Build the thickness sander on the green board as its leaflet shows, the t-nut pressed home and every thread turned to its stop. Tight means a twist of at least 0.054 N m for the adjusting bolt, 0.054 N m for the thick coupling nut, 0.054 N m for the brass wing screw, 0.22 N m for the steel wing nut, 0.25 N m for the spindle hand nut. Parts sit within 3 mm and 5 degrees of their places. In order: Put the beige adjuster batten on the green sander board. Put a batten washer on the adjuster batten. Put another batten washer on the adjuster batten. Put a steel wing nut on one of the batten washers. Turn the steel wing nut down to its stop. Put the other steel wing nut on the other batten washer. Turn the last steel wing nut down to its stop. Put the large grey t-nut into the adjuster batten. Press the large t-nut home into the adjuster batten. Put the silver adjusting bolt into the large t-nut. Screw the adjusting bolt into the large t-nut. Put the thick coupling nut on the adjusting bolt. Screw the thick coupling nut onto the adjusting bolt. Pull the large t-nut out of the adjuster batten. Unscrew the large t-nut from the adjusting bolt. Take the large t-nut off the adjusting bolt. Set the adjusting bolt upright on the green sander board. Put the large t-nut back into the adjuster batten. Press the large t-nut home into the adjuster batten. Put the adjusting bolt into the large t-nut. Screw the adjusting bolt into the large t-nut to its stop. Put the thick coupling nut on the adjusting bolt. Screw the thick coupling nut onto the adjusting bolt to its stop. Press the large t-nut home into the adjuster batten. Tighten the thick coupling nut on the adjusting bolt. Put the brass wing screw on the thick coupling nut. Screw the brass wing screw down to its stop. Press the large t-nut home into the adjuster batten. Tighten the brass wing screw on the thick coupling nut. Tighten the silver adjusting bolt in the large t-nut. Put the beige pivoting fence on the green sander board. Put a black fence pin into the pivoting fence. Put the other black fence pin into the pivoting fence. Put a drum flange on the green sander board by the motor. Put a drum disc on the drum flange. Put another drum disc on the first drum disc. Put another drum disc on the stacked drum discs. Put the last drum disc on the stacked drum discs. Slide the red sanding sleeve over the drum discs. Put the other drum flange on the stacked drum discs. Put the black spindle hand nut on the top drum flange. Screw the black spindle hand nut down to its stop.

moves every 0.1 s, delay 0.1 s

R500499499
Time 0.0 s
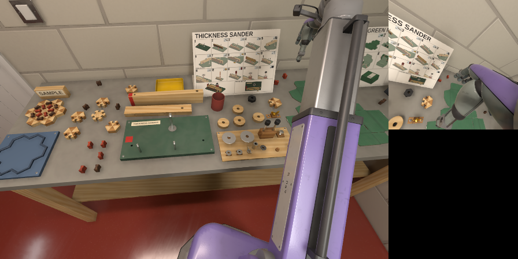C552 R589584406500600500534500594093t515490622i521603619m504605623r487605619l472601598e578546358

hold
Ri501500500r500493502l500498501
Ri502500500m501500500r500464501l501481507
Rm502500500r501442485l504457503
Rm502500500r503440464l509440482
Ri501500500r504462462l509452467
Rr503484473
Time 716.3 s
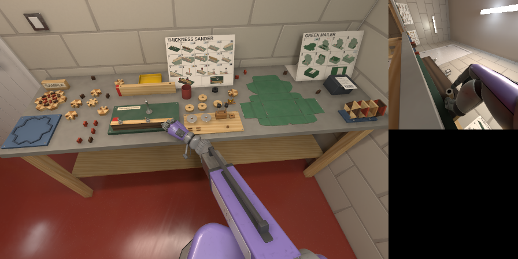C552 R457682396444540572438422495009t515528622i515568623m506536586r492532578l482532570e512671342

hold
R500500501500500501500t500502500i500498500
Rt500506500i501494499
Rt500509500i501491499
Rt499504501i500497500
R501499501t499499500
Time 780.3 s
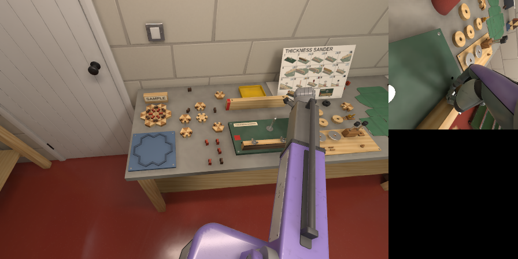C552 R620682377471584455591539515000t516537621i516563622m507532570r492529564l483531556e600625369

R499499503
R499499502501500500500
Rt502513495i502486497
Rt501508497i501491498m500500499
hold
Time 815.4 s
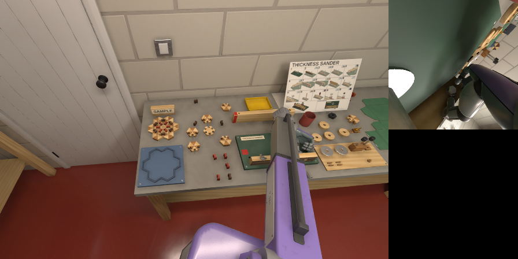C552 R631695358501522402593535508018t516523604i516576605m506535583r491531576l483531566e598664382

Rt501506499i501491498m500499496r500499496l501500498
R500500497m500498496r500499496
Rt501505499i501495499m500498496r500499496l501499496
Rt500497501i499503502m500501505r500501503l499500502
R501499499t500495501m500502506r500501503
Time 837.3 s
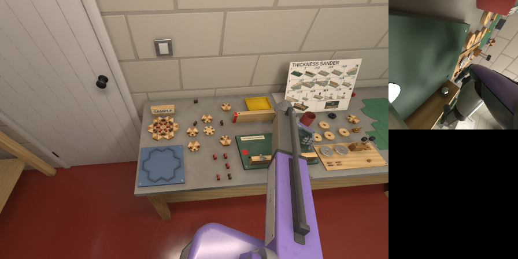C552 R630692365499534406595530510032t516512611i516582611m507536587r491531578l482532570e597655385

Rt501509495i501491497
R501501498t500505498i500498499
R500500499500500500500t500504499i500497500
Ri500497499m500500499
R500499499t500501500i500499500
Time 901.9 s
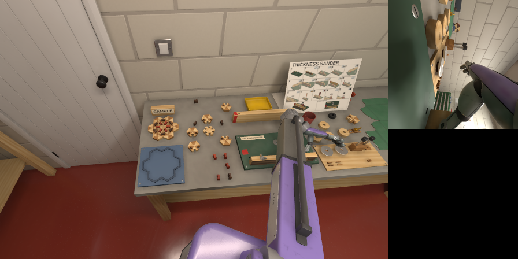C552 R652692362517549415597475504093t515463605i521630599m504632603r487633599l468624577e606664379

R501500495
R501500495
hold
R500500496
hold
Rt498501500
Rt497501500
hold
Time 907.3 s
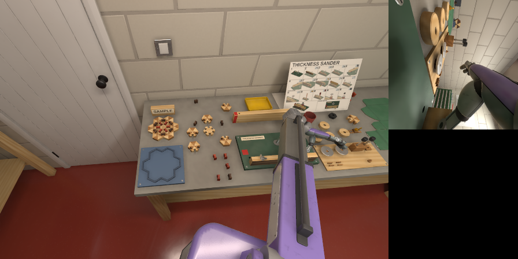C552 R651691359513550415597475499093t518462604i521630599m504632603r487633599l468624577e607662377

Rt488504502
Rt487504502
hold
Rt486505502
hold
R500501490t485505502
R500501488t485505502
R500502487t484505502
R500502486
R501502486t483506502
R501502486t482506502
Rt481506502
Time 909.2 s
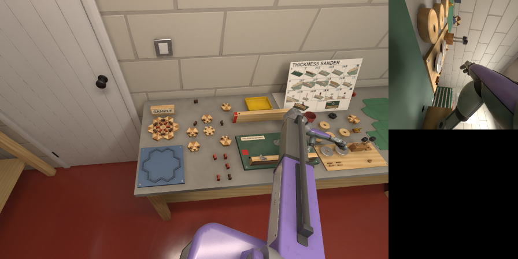C553 R651691358510551415597475497093t519462604i521630599m504632603r487633599l468624577e608661377

Rt481507503
Rt480507503
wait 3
R500503487
R500503490t480508503
R500503493t480508503
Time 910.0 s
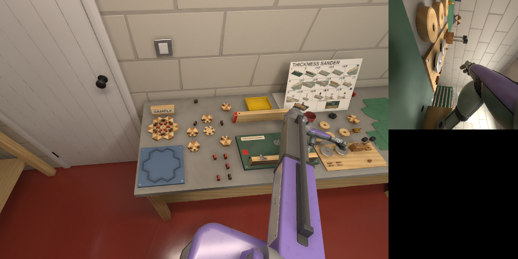C553 R651690357510551415597475496093t519462604i521630599m504632603r487633599l468624577e608661377

R500503496
R500502498
R500501499
R500500500t484507503
R500500501
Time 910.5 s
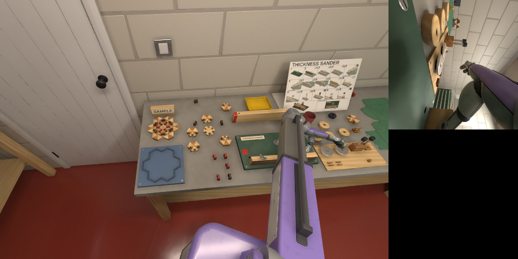C552 R651691360514550414597474500093t513463605i521630599m504632603r487633599l468624577e607663379

R500499501
R500499501t489506503
R500499503t492506503
R500498506t495505503
R499494509
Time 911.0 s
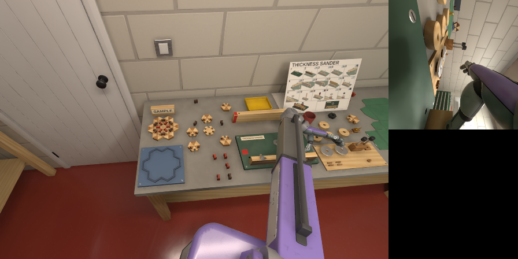C552 R651691363516549414597474503093t502467606i521630599m504632603r487633599l468624577e606663380

R499488511t509497499
R499486509t512495498
R499487505t510495497
R499491502t505497498
Rt502498499
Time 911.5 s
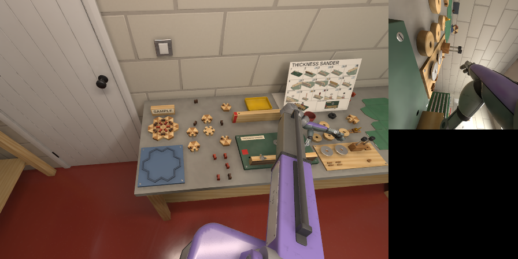C552 R651686367517549415597475505093t513464606i521630599m504632603r487633599l468624577e605659384

hold
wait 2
Rt500500501i499499502m500499501
Rt501505506i498493508m500487507r500492505l500499501
Rt501514513i496484515m500448512r499460516l501487514
Rt500521514i495477516m501419495r501421504l505447525
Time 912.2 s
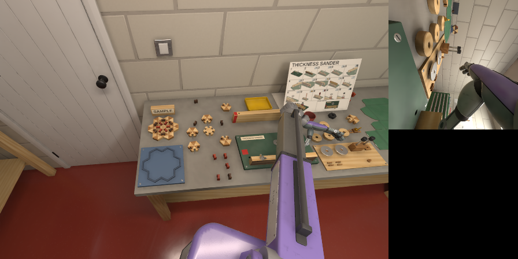C552 R651686367517549415597475505093t515466609i520626604m504623608r487628603l468623578e605658384

Rt501521510i497480512m502425478r503416481l511421506
Rm499456473r505442467l513427478
Rt502507502m500485486r503476475l509461474
Rt499502500m501495493l504489485
Rt498500499
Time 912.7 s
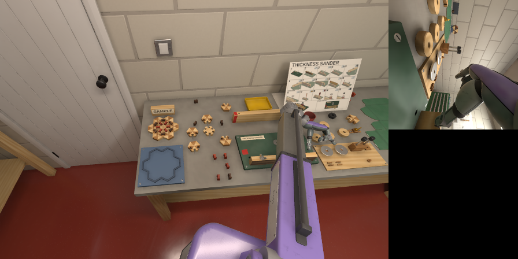C552 R651686367517549415597474505066t517490623i516604618m505539590r491534584l480535577e605659384

R499499499503500503500t498504499i499497501r500498495l502498494
R496498498509501509500t499507500i499494502
R491497497516501515500t500510500i499491503
R484497496520501519500t500511500i500490503r500499498
R478498495522502521500t500511500i500490502
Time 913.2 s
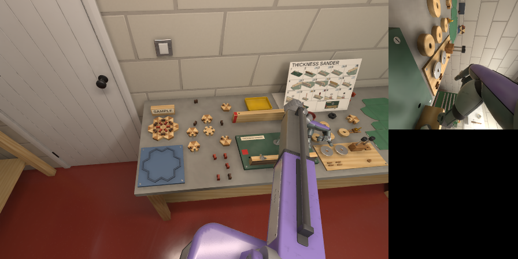C552 R648686367509563423599488501053t515498622i515596621m506537587r491532579l482532571e606652382

R474499494523502522500t500511500i500490502
R473501494522502522500t500510500i500489501
R473503494522501522500t500507500i500490501
R478507494518501518500t500506500i500490500
R486511494512501512500t500504500i499490500
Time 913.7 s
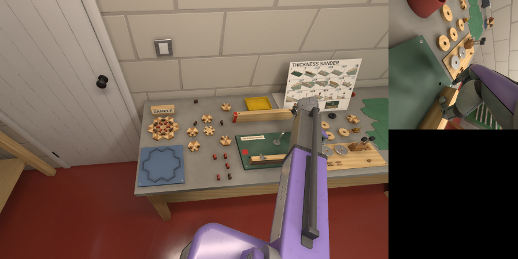C552 R634688366479585451597524501030t515513622i515580623m506537587r491531578l482532570e606635366

R492512496507501507500t500505500i499492500
Rt500506500i500494500
Rt500508500
Rt500500499i500498500
Rt501502499i501493499m500499499r500500498l501500499
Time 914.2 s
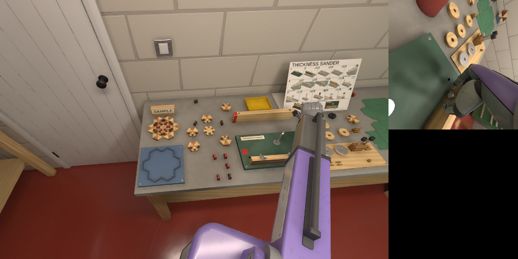C552 R631692365472587459595532503016t515522622i515570623m506537587r491531578l482532570e607635360

Rt500503500i499500500m500499500r500500499l501500500
Ri500502500l500500501
hold
Rm500501500
R500500498t500501500i499500500
R501503496500500502500t500501500i500499500
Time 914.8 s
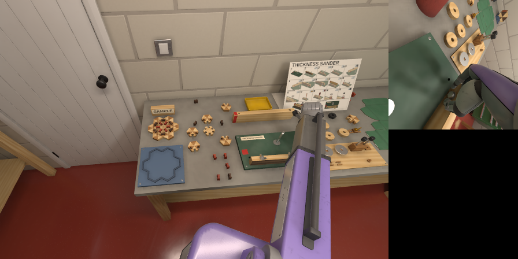C552 R631692365472587459595532503013t515525622i515569623m506536587r491531578l481532570e607634360

R502505494500500503500i500499500
R502506493500500503500
R501505493
R500503494
R500501495
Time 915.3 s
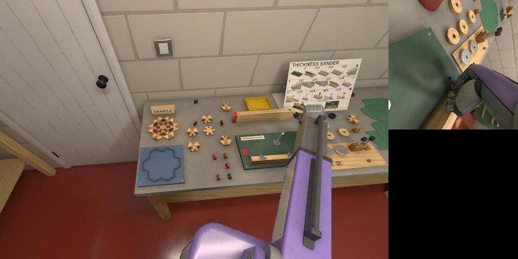C552 R631694363469585459593536503012t515526622i515569623m506537587r491531578l481532571e609636358

hold
hold
hold
Rt500504500i500495500
Rt500505500i501494499
Rt500505500
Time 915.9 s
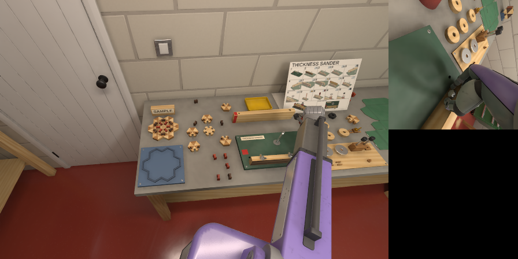C552 R631695362469586459593535503009t515528622i516567623m506537587r491531578l481532571e609637357

Rt500505500i500497500
Rt499501500i499505501
Rt500504498i499500500m500499499r500499499l501500499
Rt500507497i500496499m500498496r500499496l502500497
Rt500506498l502499496
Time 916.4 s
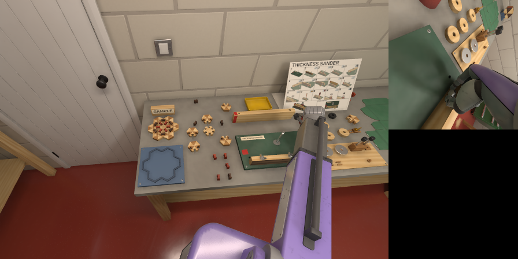C552 R631695362469586459593536503002t516533621i516565623m506536586r491531578l482532570e609637357

Rt500505499i501495499m501498496r500499496l502499496
Rt500504500i500497500m501498496r500499496l501499496
Rm500498496r500499496l501500497
Rt500504499m500499496r500499496
Rt500505498i500496499m500500497r500500496l501501499
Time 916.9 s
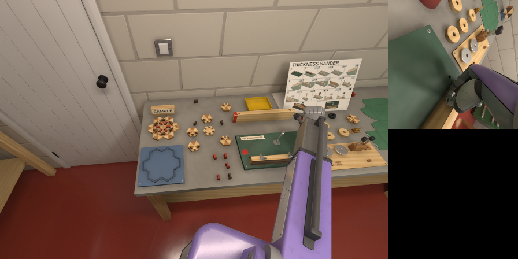C552 R631695362469586459593536503000t516535622i516563622m507533580r491530572l483531563e609637357

hold
Rm500500498r500500497
R500499499t501507498i501494499m500500497r500500496l501500499
R500499500t500505498i500495499
Rt500504499i500496500
R500499501r500500498
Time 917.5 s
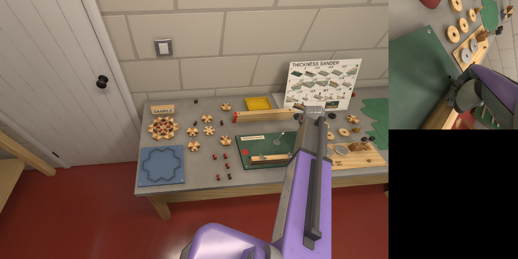C552 R631695362469585459593536503000t516535621i516563622m507533575r492530568l483531561e609637357

Rm500500501r500500499
Rl501500502
Rt501506498i501495499
Rm500500501
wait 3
R501499498
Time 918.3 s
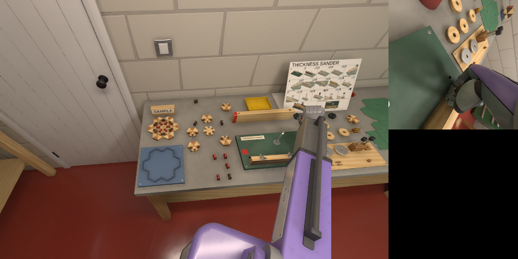C552 R631695363469585459593536503000t516535621i516563622m507533576r492530569l483531561e609637357

hold
R500499497
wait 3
Rt500508498i501493499m500500499l501500500
Rt500509497i501492498m500500498r500500497l501500499
Rt500510497i501491498m500499496r500500496l500500498
Rt500511496i501490497m500499496l500500498
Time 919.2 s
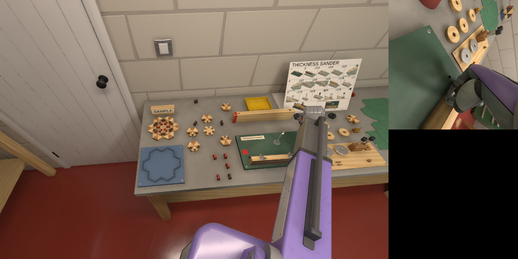C552 R631694362469586459593536503000t516535621i516563622m507533575r492529568l483531560e609637357

Rt500512496i501489498m500499496r499500496l500500498
Rt500506498i500494499m500500499r500500499l501500500
Rt500499500i501500500m500501502r500500502l500500501
R501500499i500501500r500500502
Rt500499500
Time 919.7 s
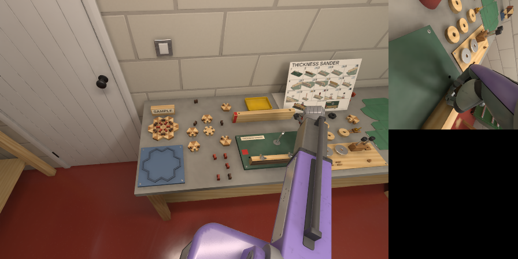C552 R631695362469586459593535503000t516535622i516563622m507533572r492529566l483531558e609637357

R498499499501500489500i500501500m500500501
R495498498502500468500t500499500i500502500
R491499498504500451500t500496499i500506500m500500501r500500501l501500501
R490500499504500445500t499491499i499507500m500501507r500500504l501500505
R492500500504499456500t499490500i499509500m500501508r499501507l500500504
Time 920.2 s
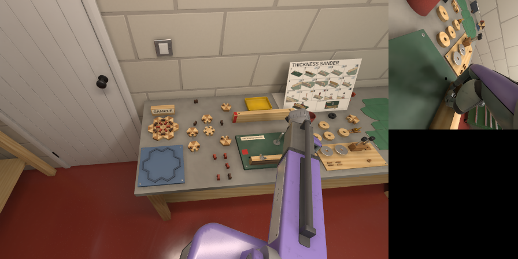C552 R631695362501592461600500503003t516531622i516565623m507533574r492529567l482531559e592642355

R496500500502499476500t499494501i498509500m500502505r499501507l499501509
Rt500499501i499504500m499502504r499502506
Ri500499500r500501503l500501503
Rt500501500m500501503r500501502l501501502
Ri500498500m500501503l500501502
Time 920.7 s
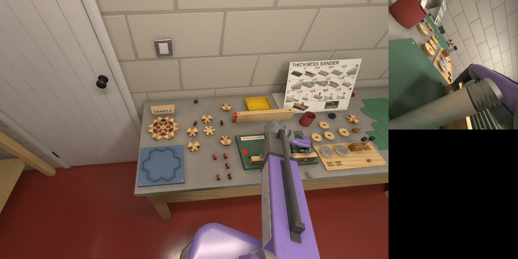C552 R630695362538585463592461503016t515524622i515574623m506536583r491531577l482531568e578654353

hold
R500500499501500498500t500504500m500500502l500501502
R499500499501500494500t500507500i500496500
R499500499500500493500t500505500i500492500m500500501
R500500499500500496500t500504500i500491500
Rt500504500i500497500
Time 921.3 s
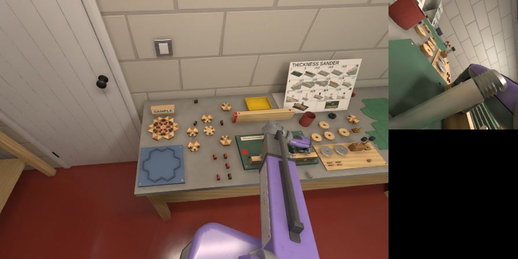C552 R630695362543583464589455503008t515529622i515569623m506536586r491532578l482532570e576656353

Rt500504500i501497500
R500499499500500501500t500501499
Rt500506498i501492499m500499498r500499498l501500499
R502499499499500511500t500507497i500492498m500498496r500499496l501499496
R505499498498500529500m500498496l502499496
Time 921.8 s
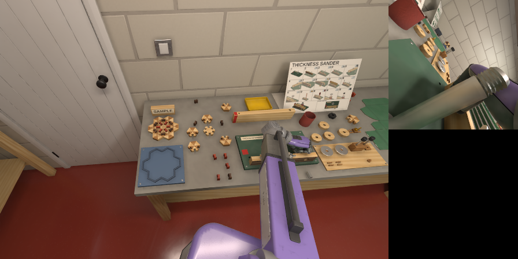C552 R630695362543583464589455503002t515533622i516563622m506536586r491532578l482532570e576656353

R508498498497500544500t501508498i501491498m500498496r500499496l502499496
R509499499496500551500t501509498i502488498m500498496r500499496l502500496
R509500499496500553500t501510497i502486497m500499496r500499496l501499496
R509501499496500552500t501512496i502485496m500499496r500499496l501499496
R507501499497500542500i502487496m500499496r500499496l500499496
